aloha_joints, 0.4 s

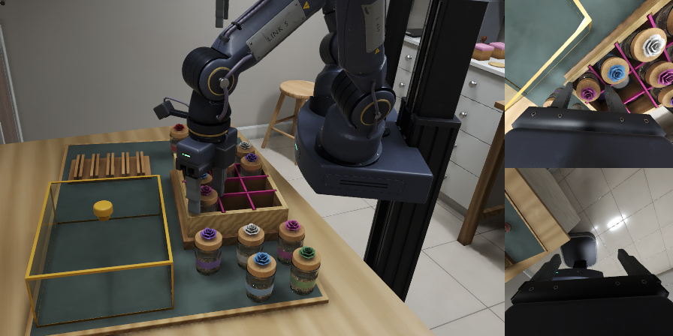R joints -12 13 11 91 -21 85 26, 414 -164 1124, 0 0 -100, 0 -100 0, 110. L joints 23 16 -18 98 -13 54 -62, 357 489 947, 0 0 -100, -46 -89 0, 60. Torso joints 510. Base. Camera 266 1158 1384, 2 -87 -48, -100 -6 7
[0.407, 0.276, -0.317, 1.713, -0.219, 0.945, -1.078, 0.55, -0.208, 0.222, 0.183, 1.588, -0.364, 1.481, 0.450, 1.00, 0.510, 0.000, 0.000, 0.000]

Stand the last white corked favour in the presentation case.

[0.392, 0.224, -0.314, 1.654, -0.226, 1.055, -1.084, 0.55, -0.208, 0.222, 0.183, 1.588, -0.364, 1.481, 0.451, 1.00, 0.510, 0.000, 0.000, 0.000]
